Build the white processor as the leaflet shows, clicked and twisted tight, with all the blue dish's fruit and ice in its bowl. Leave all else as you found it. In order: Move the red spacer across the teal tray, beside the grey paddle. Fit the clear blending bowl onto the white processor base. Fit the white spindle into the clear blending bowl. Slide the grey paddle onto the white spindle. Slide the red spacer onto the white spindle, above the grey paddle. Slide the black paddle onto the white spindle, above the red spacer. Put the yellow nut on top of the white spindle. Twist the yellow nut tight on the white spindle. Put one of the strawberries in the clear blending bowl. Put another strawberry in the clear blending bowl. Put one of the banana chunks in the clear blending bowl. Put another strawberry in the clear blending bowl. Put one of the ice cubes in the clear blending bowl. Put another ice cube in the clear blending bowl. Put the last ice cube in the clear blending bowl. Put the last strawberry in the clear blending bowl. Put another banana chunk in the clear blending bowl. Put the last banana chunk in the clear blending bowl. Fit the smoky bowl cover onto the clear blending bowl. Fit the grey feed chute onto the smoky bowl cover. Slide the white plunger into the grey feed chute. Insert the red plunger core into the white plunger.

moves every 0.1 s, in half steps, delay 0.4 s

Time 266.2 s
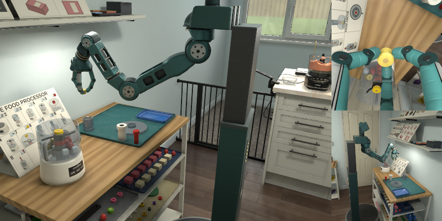C520 R404596567500600501589500455023t500480652i516509652m483510652e460589556

R485500375499468501500
R487514376499470501500
R489532382499472501500
R491558402499476501500
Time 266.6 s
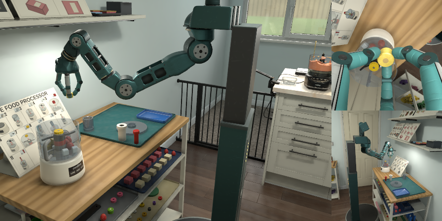C520 R398594540500600501597500477023t500480652i516509652m483510652e459584542

R493584428499482501500
R496590457499490501500
R498576483499496501500
R500548497
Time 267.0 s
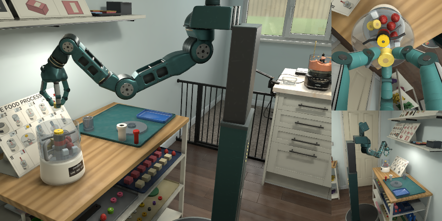C520 R395598513500600501600500499023t500480652i516509652m483510652e461582530

R501520501
hold
hold
Rt500505498i494496497m506496497
